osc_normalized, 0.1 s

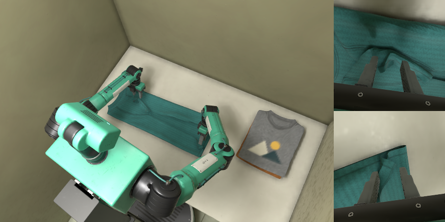R 504 -107 66, -52 -6 -85, -85 -8 53, 36. L 537 405 67, -19 -2 -98, 11 -99 0, 40. Base. Camera 6 -495 1792, 28 35 -89, 58 -80 -13

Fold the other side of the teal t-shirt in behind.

[0.027, 0.000, 0.020, 0.000, 0.000, 0.000, 0.34, 0.008, -0.001, 0.014, 0.000, -0.030, 0.000, 0.27, 0.000, 0.000, 0.000]
